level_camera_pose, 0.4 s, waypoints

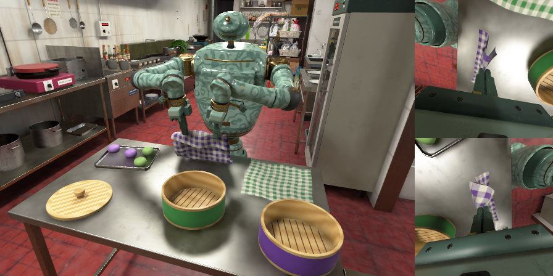R -87 399 934, 17 98 9, 29 -14 95, 2. L 39 399 899, -9 98 18, -28 15 -95, 2. Base. Camera 554, 1 42 91, 100 -1 0
R478600484517598509529486595002 L510600475491598518472515405002 B500500500

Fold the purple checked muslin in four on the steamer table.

R483590498516599505530490595005 L514590490490599514472511405000
